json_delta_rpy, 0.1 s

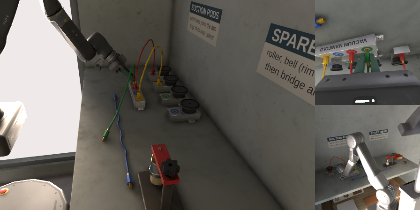R 644 173 66, 69 -16 -70, 22 97 0, 14. Base. Camera 497 -794 483, 24 83 -50, 97 -25 6

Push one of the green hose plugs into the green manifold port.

{"arm": {"position": {"x": -1.1, "y": -0.3, "z": -5.3}, "grip": 0.00}}
